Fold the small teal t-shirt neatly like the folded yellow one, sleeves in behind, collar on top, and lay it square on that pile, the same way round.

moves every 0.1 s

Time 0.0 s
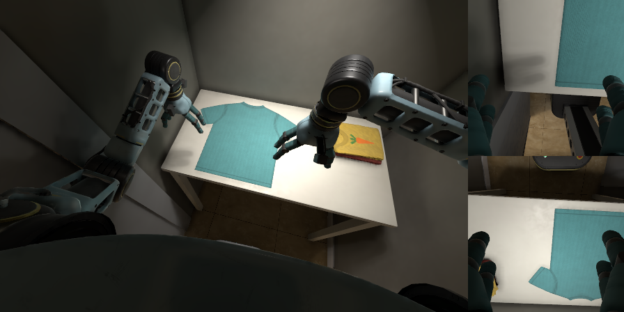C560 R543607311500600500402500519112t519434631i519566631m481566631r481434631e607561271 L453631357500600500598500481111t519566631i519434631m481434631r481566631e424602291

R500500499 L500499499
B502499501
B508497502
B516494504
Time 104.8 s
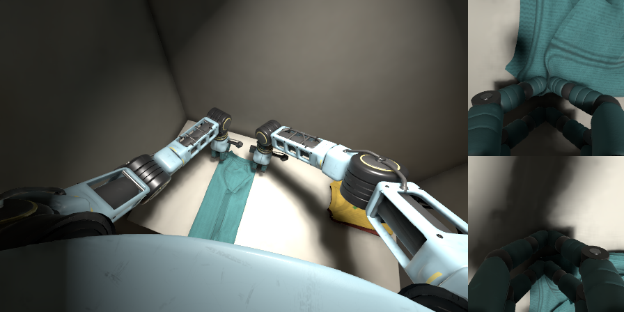C560 R525677337498600495467495406000t519497631i519506633m481503631r481493632e566587284 L484678352499600495467495406000t518509628i519493628m481495627r481505627e444604292

R501492499t500518488i500469477m500475481r500529479
R501494500t500498496i500493492m500498495r500506494
R500496501t500484500i500513498m500516500r500488499
Rt500484500i500516499m500517501r500485500
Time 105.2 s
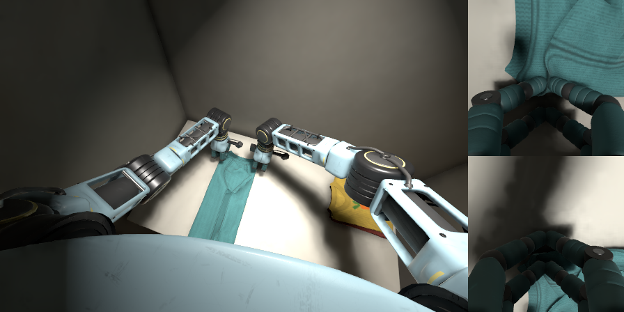C560 R525674337498600495467495406000t519492630i519506630m481506629r481492630e567585284 L484678352499600495467495406000t518509628i519493628m481495627r481505627e444604292

R501497501i500515501
R501497501r500492501
R502497501
R501497501
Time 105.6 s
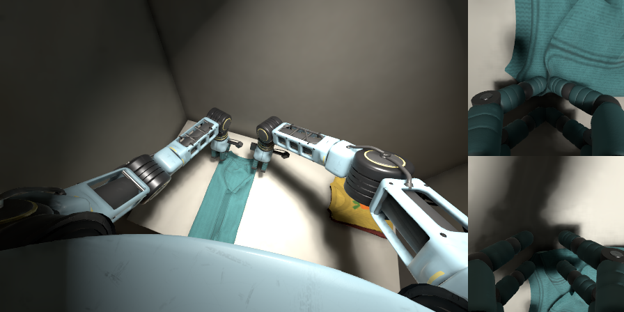C560 R525674338498600495467495406025t519479631i519521631m481520631r481479631e567585285 L484678352499600495467495406000t518509628i519493628m481495627r481505627e444604292

R501497501
R501497501
hold
hold
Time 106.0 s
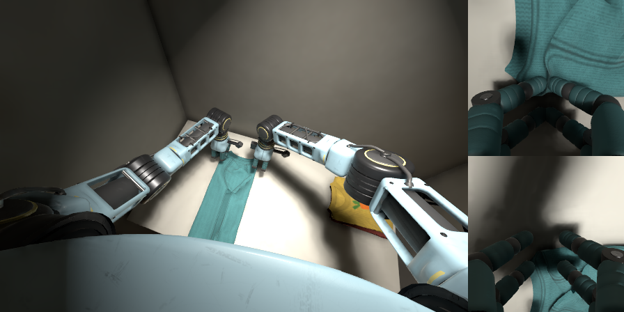C560 R526673339498600495467495406025t519479631i519521631m481520631r481479631e567585285 L484678352499600495467495406000t518509628i519493628m481495627r481505627e444604292

hold
R498501499i500499500m500499500r500501500
R497502498t500504499i500493498m500493498r500507498
R495503498499500500500t499500500i500499500m500499500r500501500
R495504498t500504499i500493498m500493498r500507498
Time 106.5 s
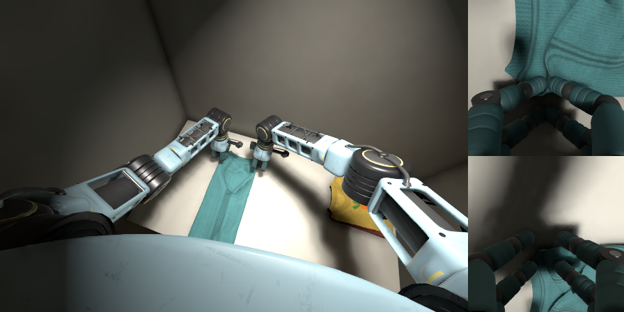C560 R525674339498600495467494406020t519481630i519518630m481517630r481483630e565585285 L484678352499600495467495406000t518509628i519493628m481495627r481505627e444604292

R494504498t500500501i500501501m500502501r500498501
R495504498
R497504498i500503501
R498504498
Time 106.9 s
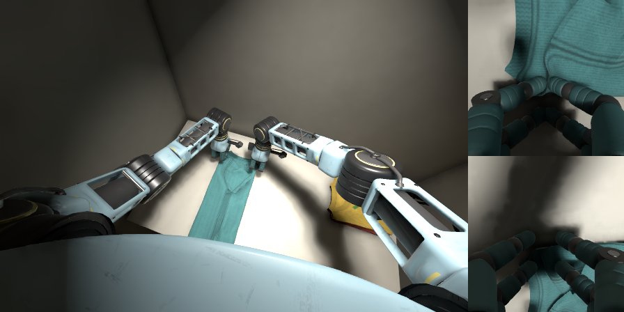C560 R523675339498600494467494406020t519481631i519518631m481518631r481482631e562586285 L484678352499600495467495406000t518509628i519493628m481495627r481505627e444604292

R500505499
R500505499
R500506499
R500505498
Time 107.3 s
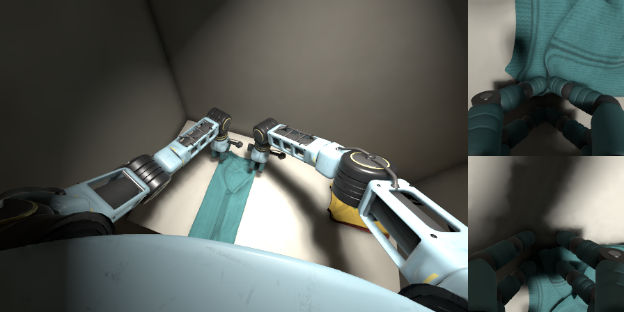C560 R523677339498600494467494406022t519481631i519519631m481519631r481481631e561587284 L484678352499600495467495406000t518509628i519493628m481495627r481505627e444604292

hold
R501501498500500500500
hold
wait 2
R500501498t500503499i500497499m500496499r500504499
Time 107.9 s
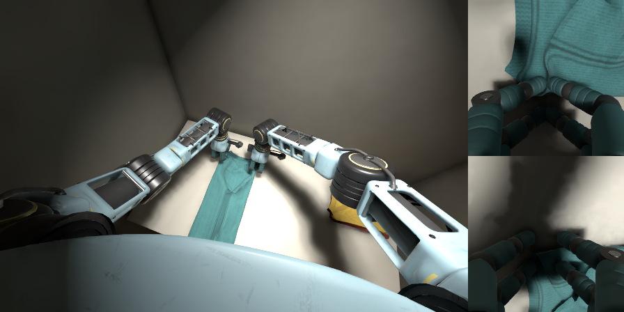C560 R523678339498600494467494406022t519481631i519519631m481519631r481481631e560587284 L484678352499600495467495406000t518509628i519493628m481495627r481505627e444604292

R500501497t500507498i500490497m500490497r500510497
R499501496t500503499i500496499m500495499r500505499
R499500495t500509497i500486495m500486495r500513495
Rt500502501i500499501m500498501r500502501
